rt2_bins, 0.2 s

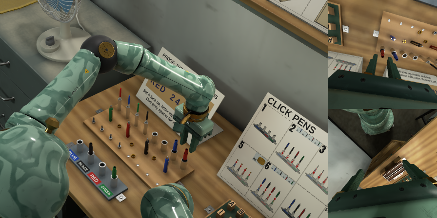R 349 6 243, 0 0 -100, 0 100 0, 110. L 543 444 117, -1 0 -100, -50 87 1, 28. Base. Camera 166 -477 1159, 22 70 -68, 97 -21 10

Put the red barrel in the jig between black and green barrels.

0 128 128 128 128 128 128 0 127 127 115 128 128 128 191 128 128 128
